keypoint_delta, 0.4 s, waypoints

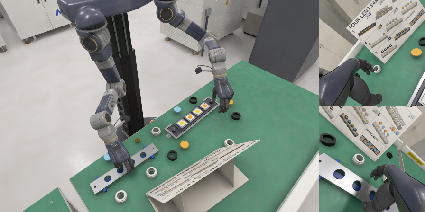R -180 853 467, 0 100 0, 61 0 -79, 67, tips 15 6 124, 24 87 125, 6 88 125, -10 40 66, -22 39 59. L 264 735 706, 0 100 0, -28 0 96, 61, tips 15 -9 125, 24 -84 125, 6 -85 125, -10 -40 66, -22 -39 59. Base. Camera 906, -2 72 69, 100 3 0

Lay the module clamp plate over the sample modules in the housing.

R499527501505499492493499505t500505500i500497500m500497500r500500500l501501499 L500500500499500504501500496t500500500i500501500m500500500r500500500l500500500 B500500500
